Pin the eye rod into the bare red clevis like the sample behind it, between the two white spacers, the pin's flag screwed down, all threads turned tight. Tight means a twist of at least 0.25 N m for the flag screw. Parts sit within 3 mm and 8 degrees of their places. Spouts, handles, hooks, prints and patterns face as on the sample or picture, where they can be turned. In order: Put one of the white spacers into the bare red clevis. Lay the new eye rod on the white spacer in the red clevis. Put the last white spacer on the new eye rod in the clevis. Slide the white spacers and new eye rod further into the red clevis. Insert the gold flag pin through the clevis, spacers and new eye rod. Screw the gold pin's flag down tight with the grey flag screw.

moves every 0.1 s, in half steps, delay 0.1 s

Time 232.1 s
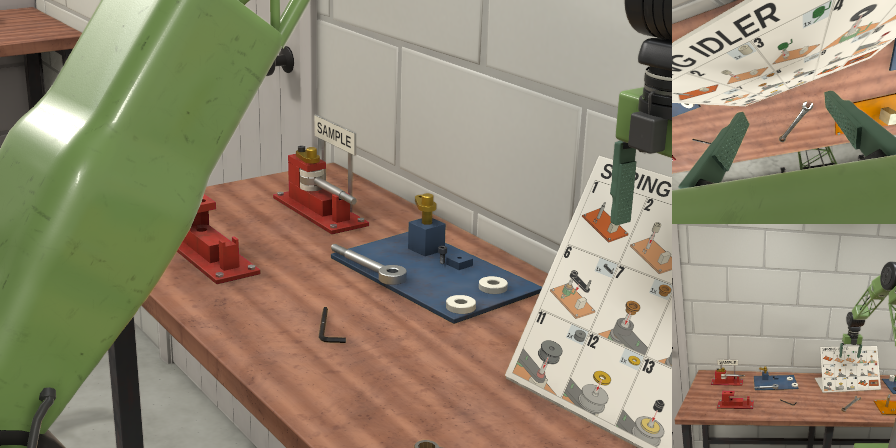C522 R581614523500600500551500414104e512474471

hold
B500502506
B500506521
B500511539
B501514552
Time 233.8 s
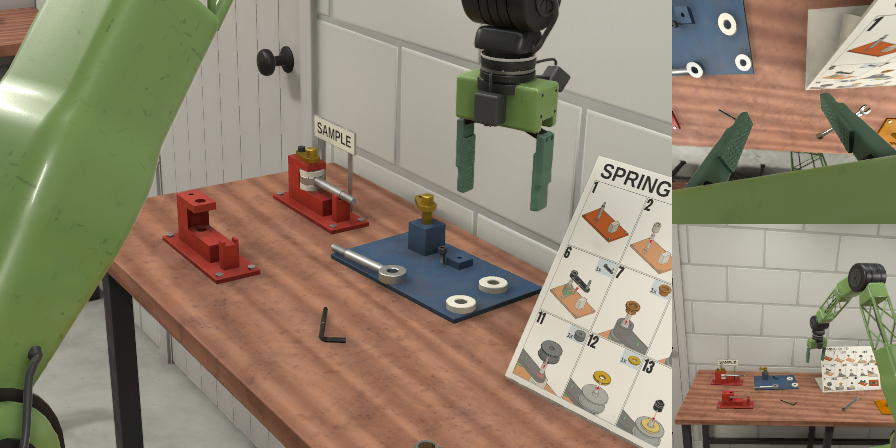C522 R545621568500600500578500438085e491477502

R485584560500450500472
R484588562500448500500
R484588562502448500500
R485588560500448500500
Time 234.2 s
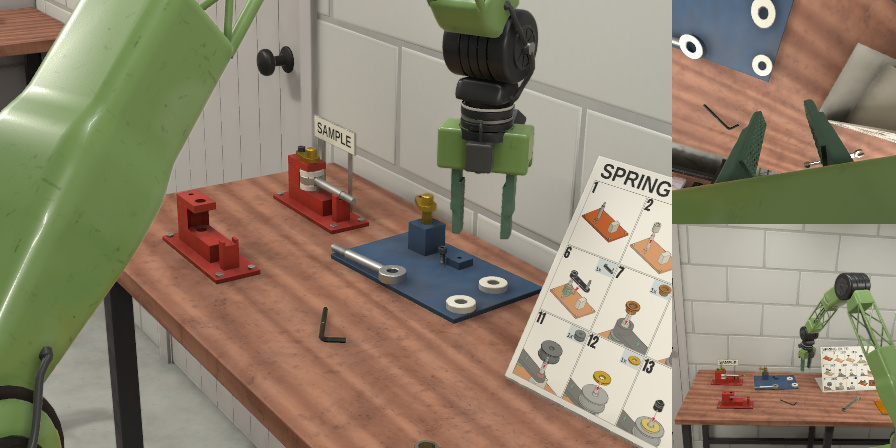C522 R542640581500600500596500472050e495489517

R485584556500450500500
R487578550502456500500
R491564532502468500500
R496548518500480500500
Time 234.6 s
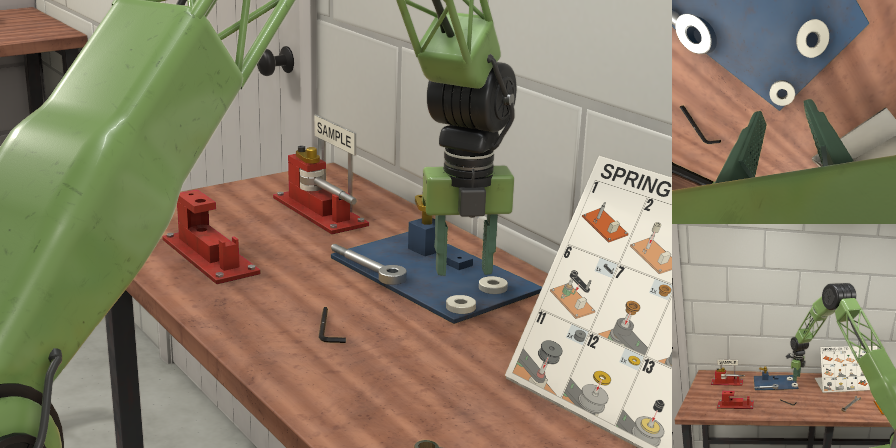C522 R539658593500600500600500508050e498503531

R500526506500490498500
hold
R500498498502500500500
R500498500
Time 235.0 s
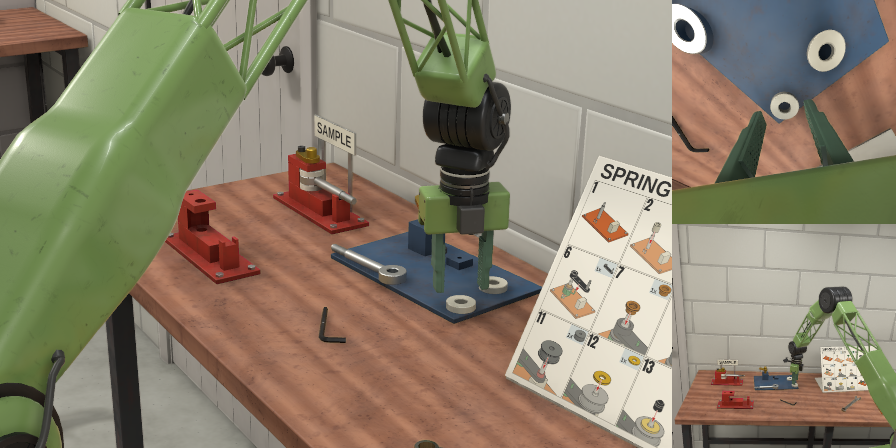C522 R538663594500600500599500514050e499508535

hold
R500502500
R500516498
R500530498
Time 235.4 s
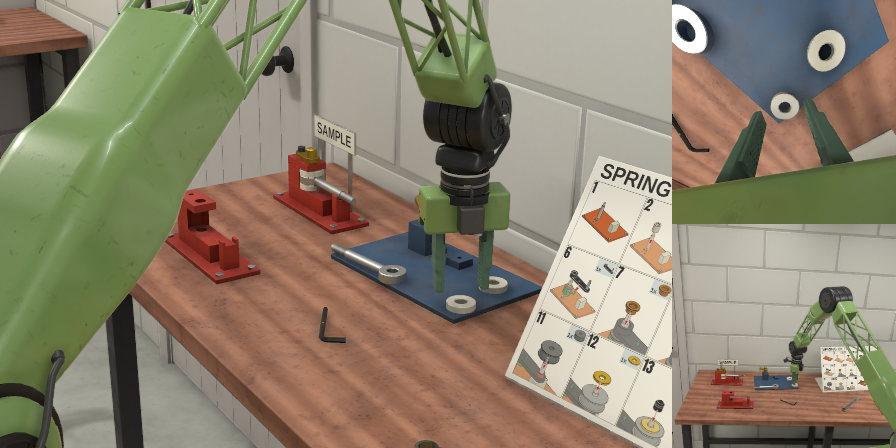C522 R538663594500600500599500514050e499508535

R502534500
R502526500
R500514498
hold
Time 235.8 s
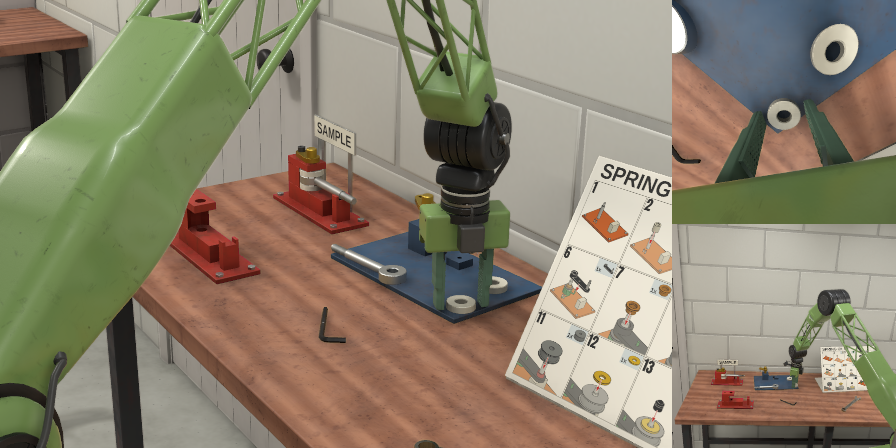C522 R539670594500600500599500514050e501512537

hold
R500500502
hold
R500500500
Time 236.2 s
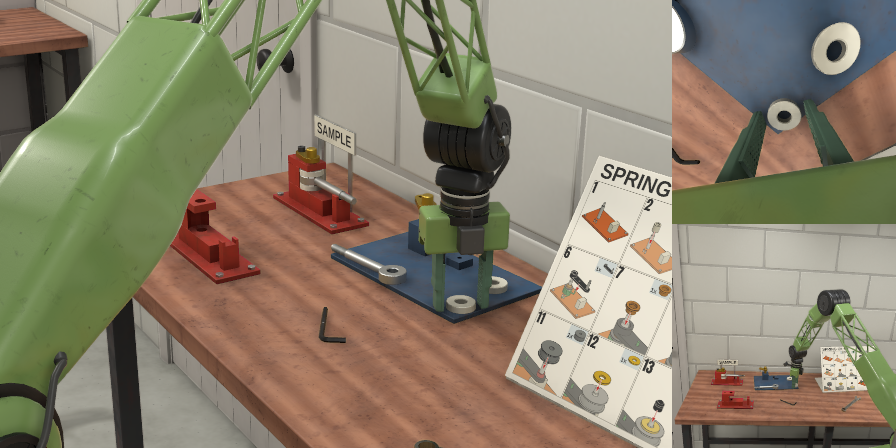C522 R538670594500600500599500514050e501512538

R500500500500500500483
hold
R500500500
hold
hold
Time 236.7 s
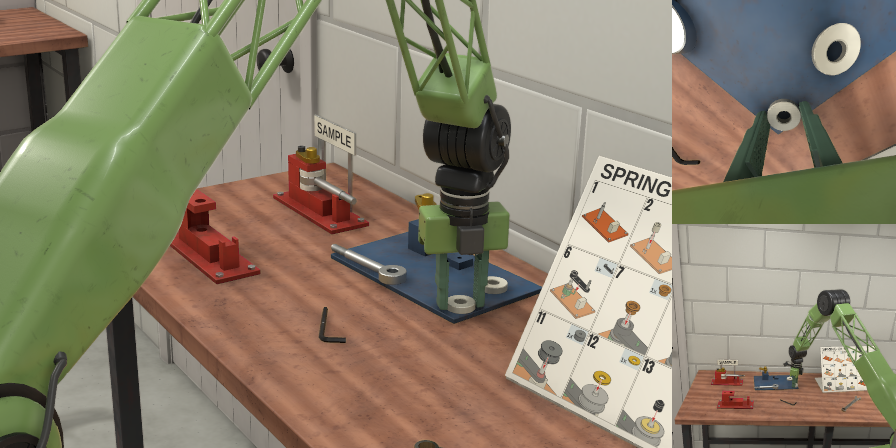C522 R538670594500600500599500514039e501512538

hold
R500490500500500500494
R500474498
R500456496
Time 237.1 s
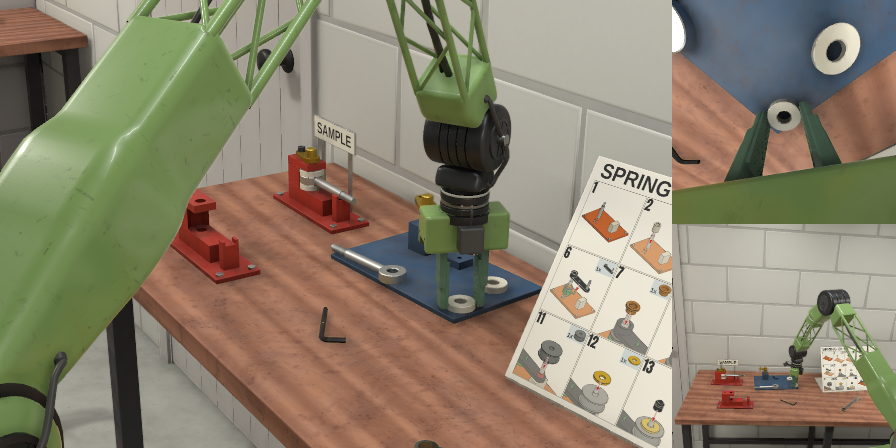C522 R538669594500600500599500514038e501512537

R500444492
R500438492
R500438492
R500446492
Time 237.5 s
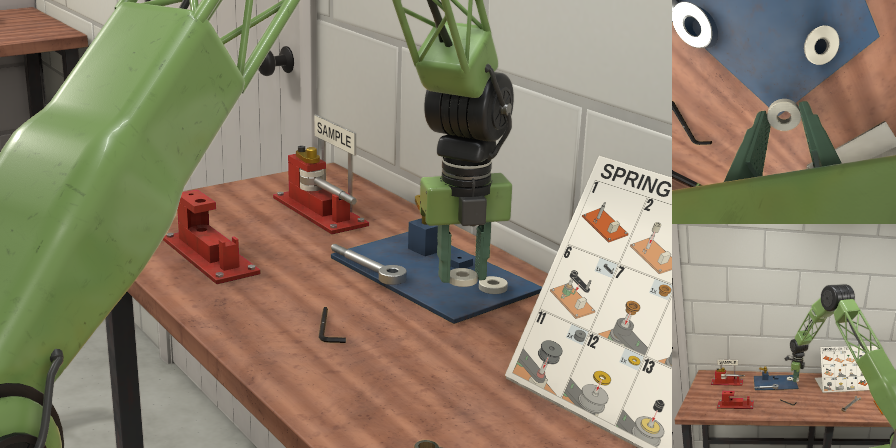C522 R538657592500600500599500514038e498504532

R500458494
R500472496
hold
hold
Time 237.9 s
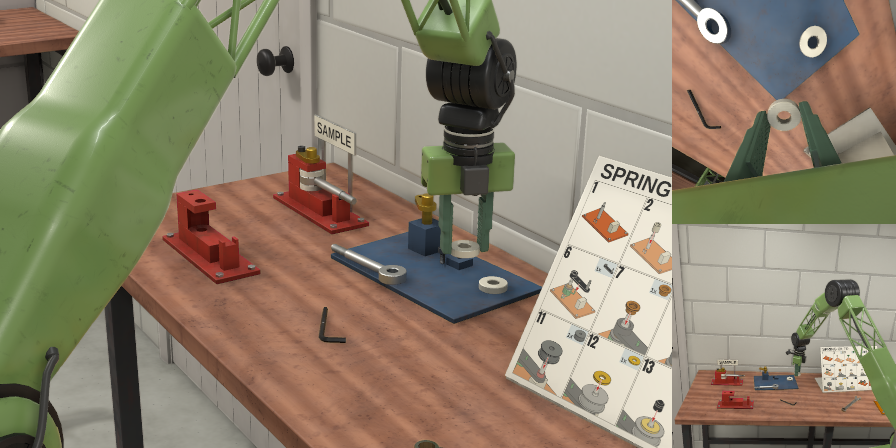C522 R539648591500600500599500514038e496498527

hold
hold
B500500501
B501502509
B502506523
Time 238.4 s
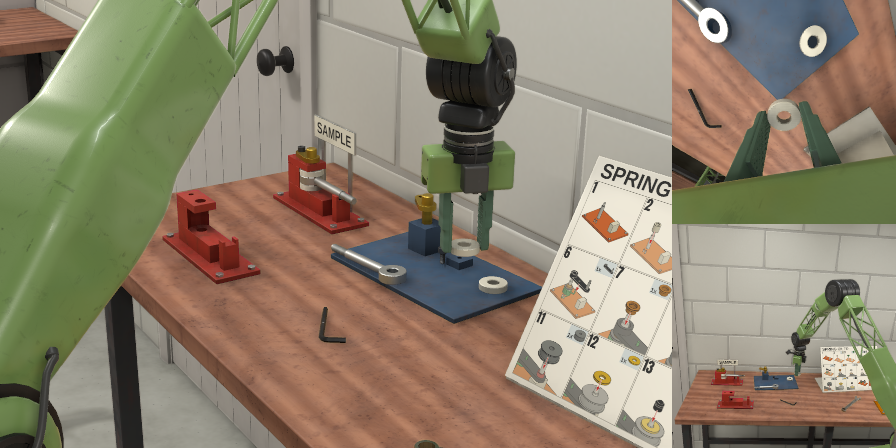C522 R538648591500600500599500514038e495498527

R498500502 B502511539
B503515553
B505517563
B507518567
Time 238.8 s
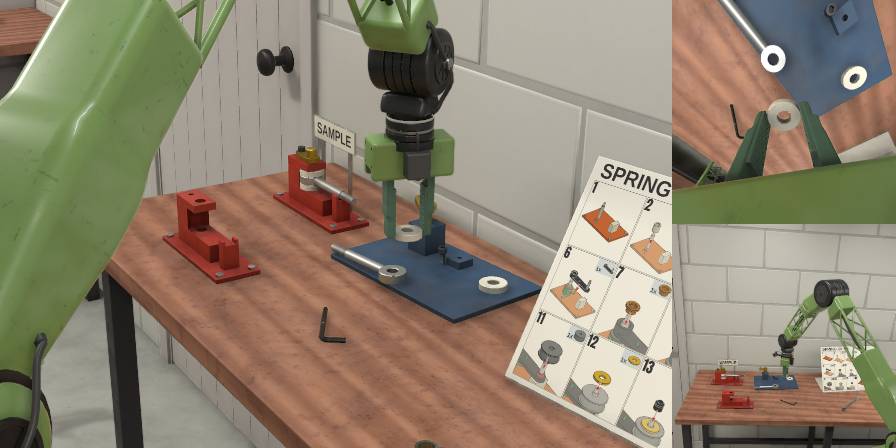C522 R516648607500600500597500525038e480498539

B508517567
B507516563
B506513554
B506509541
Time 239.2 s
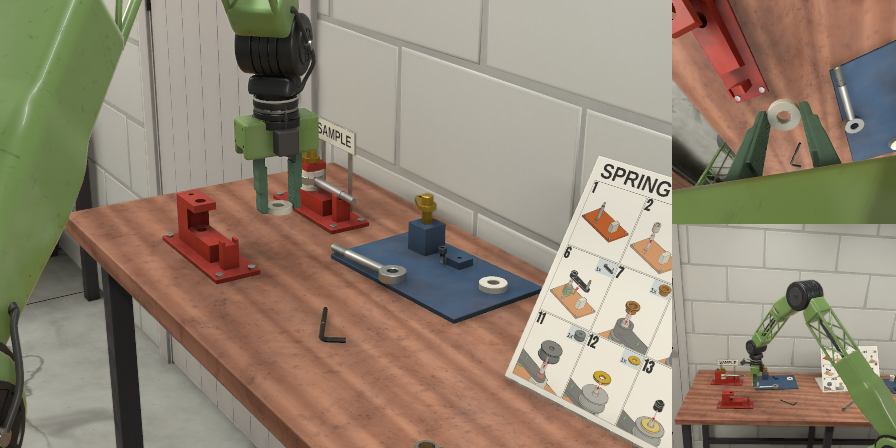C522 R470648632500600500590500544038e449498558

B504506525
B501503510
hold
hold
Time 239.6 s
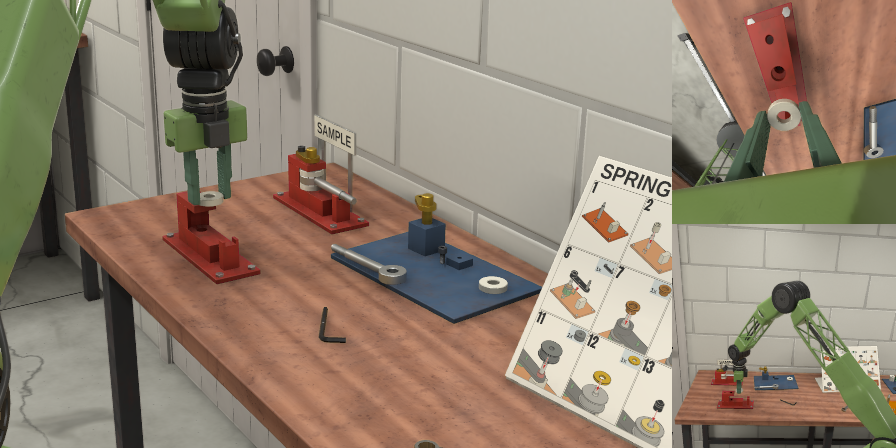C522 R450648640500600500586500552038e435498564

hold
hold
R500524504
R500548506500502500500
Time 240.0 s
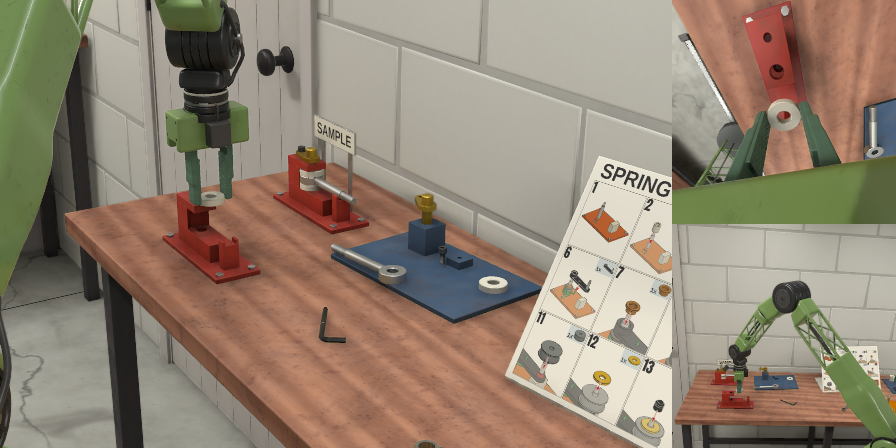C522 R451648639500600500586500552038e436498564

R500558508
R498550508500502500500
R498542504
R500532502
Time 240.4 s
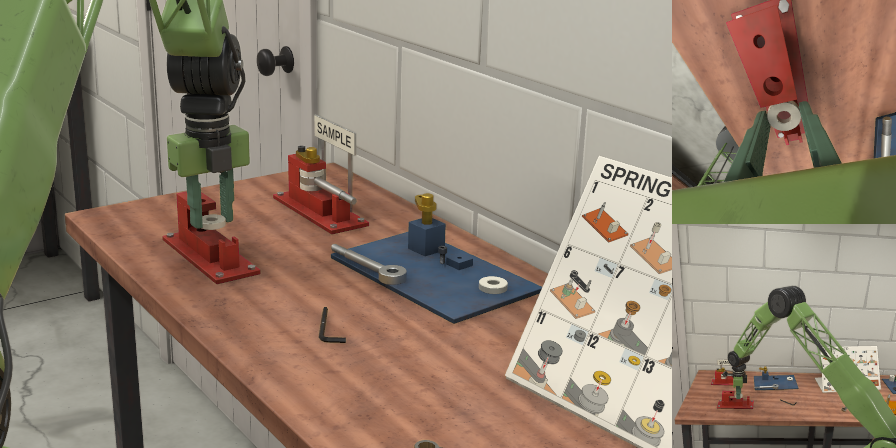C522 R450659641500600500586500550038e437505570

R500516500
hold
hold
R500500500
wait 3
R500500500500500500511
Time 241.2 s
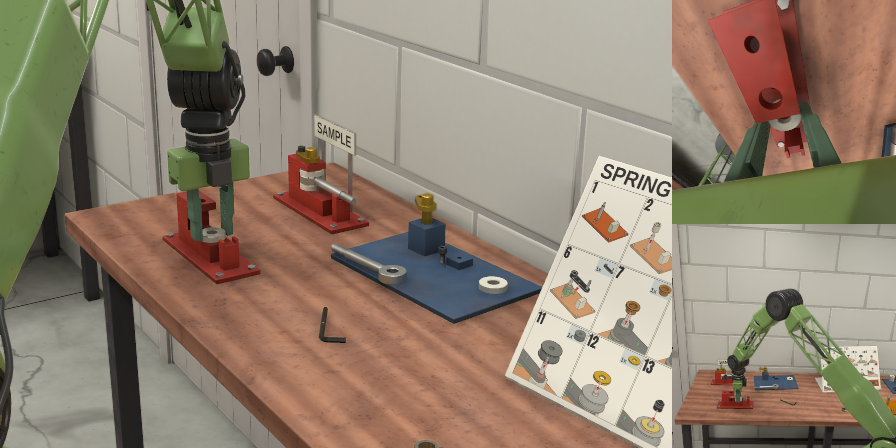C522 R450663641500600500586500550038e437508572

hold
hold
hold
R502494500500506500500
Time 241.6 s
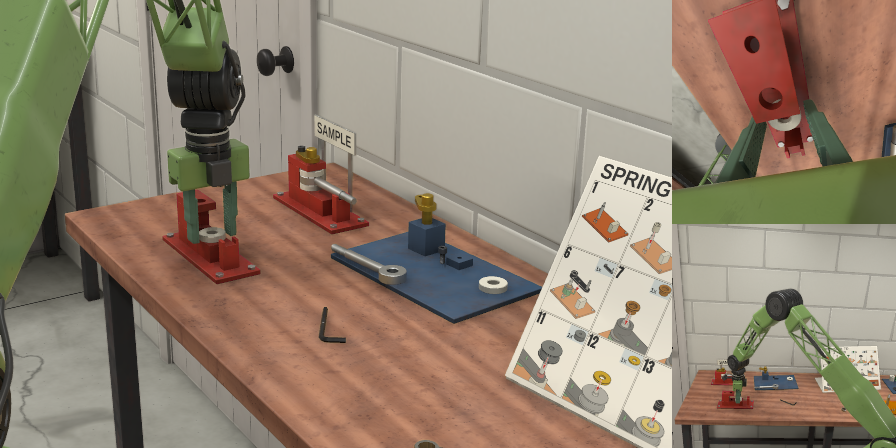C522 R450663641500600500586500550050e437508572

R510476498500520500500
R520466494500538500500
R532472489500552500500
R542484489500560500500
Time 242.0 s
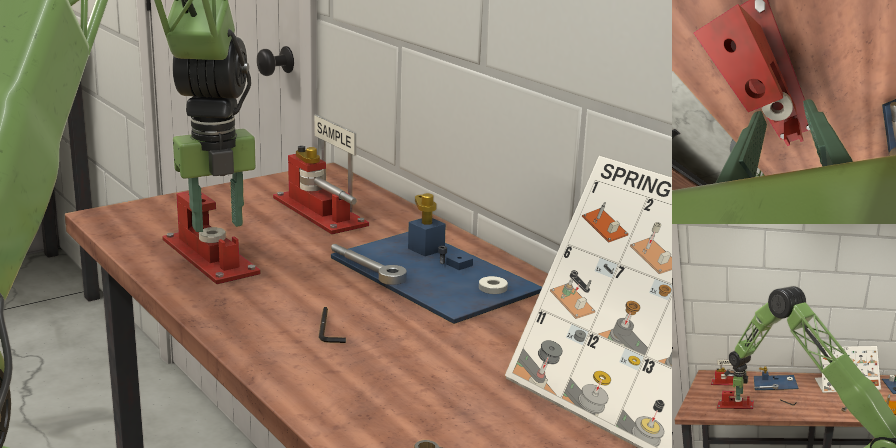C522 R453658640500600500595500531050e438505570

R546490487500564500500
R546494487500564500500
R546498487500564500500
R548500485500564500500
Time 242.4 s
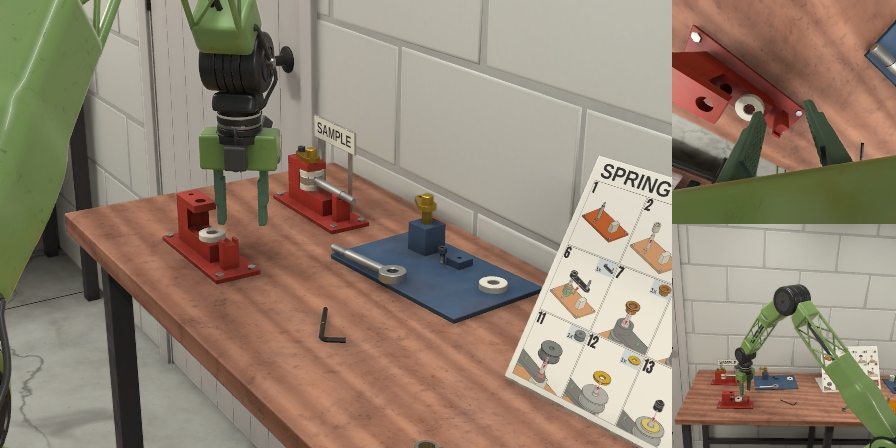C522 R463656638500600500599500483050e444503567

R548500485500564500500
R546502487500564500500
R546502487500564500500
R546502487500564500500
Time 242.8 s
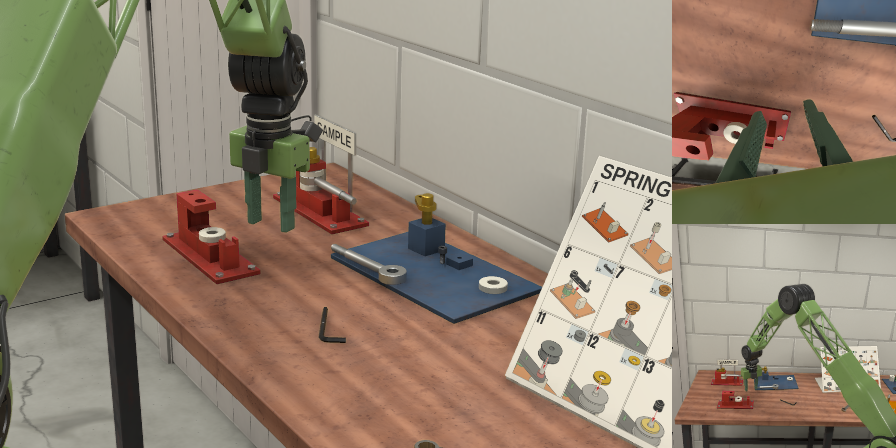C522 R474656635500600500579500438050e451503565

R548502487500564500500
R548504487498564500500
R548504485498564500500
R546504485500564498500
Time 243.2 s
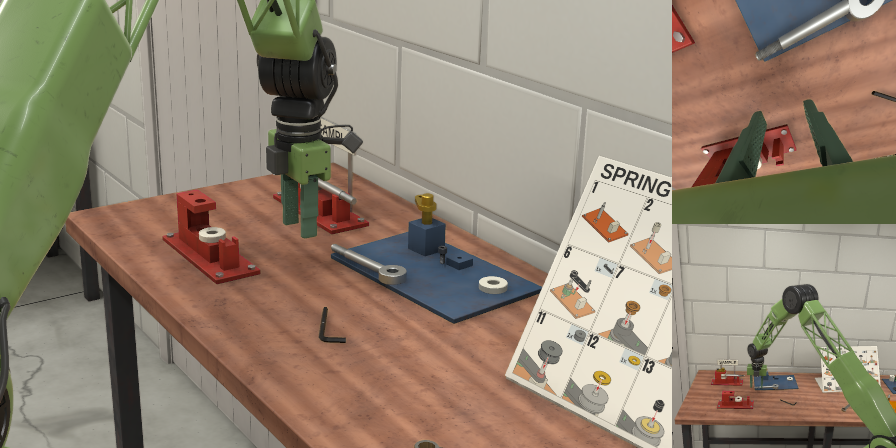C522 R485657632500600500540500408050e458504563

R546504487500564498500
R546504487500564500500
R546506487500564500500
R546504485500564500500
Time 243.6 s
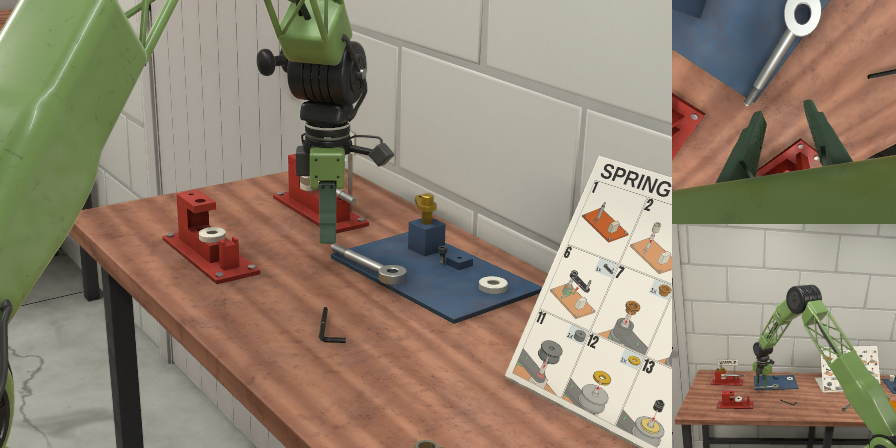C522 R495657629500600500492500400050e464505562

R546506487500564500500
R548508487500564498500
R546510487500564498500
R540514489500560500500
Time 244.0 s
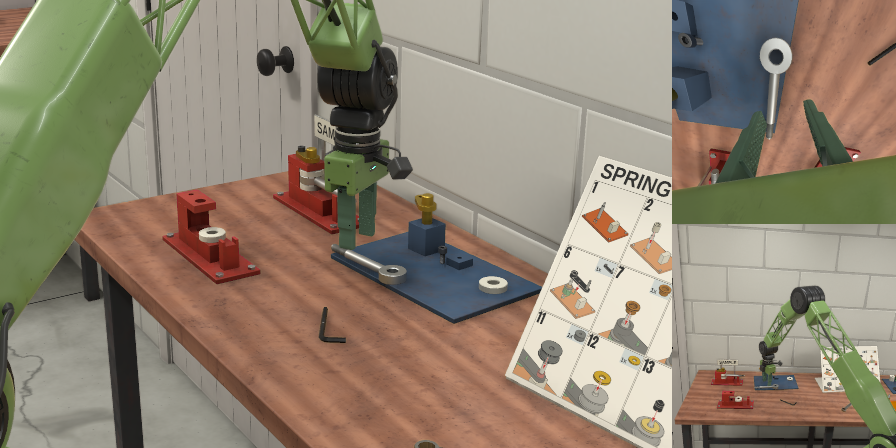C522 R504659626500600500451500413050e471507560

R532522491500548500500
R520524494500532500500
R508514498
hold
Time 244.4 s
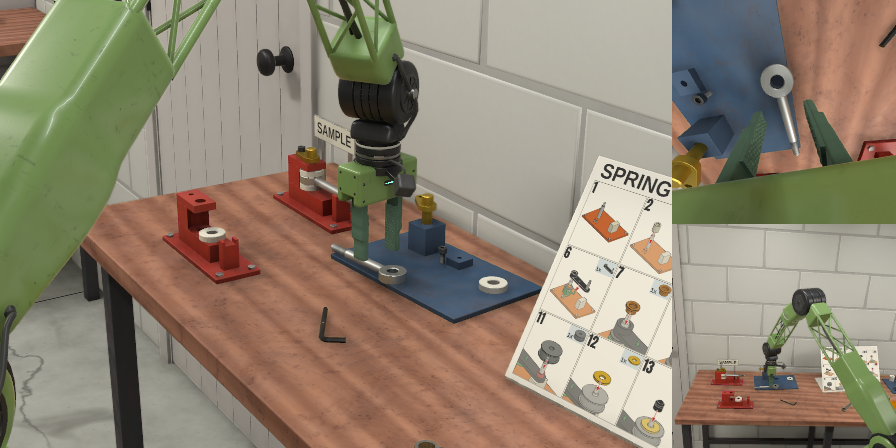C522 R511663624500600500422500437050e477510560

R500500500500500500500
hold
R500506498500500500474
R500522498500502498500
R500534498
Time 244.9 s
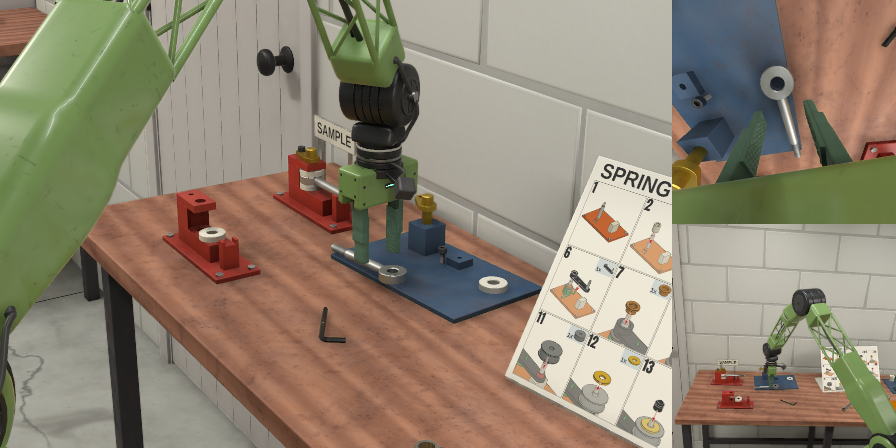C522 R512664624500600500422500438046e477511560

R500534498
R500524498
hold
hold
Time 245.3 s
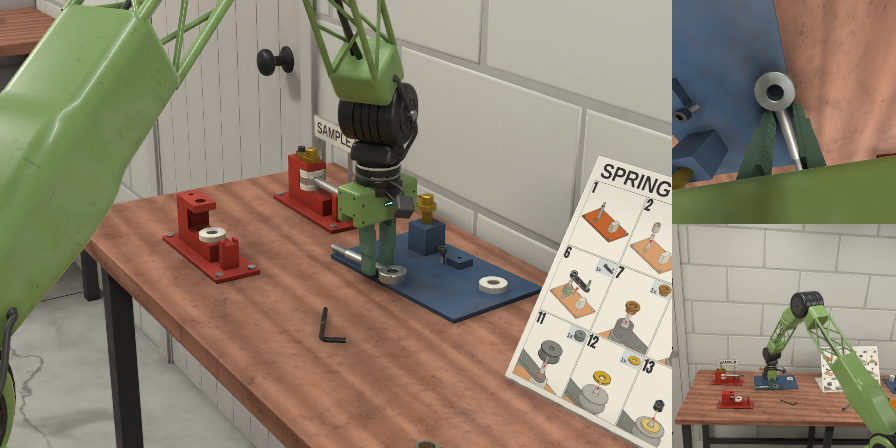C522 R512670624500600500421500438024e478515563

hold
R502500500500500500484
hold
R500500500
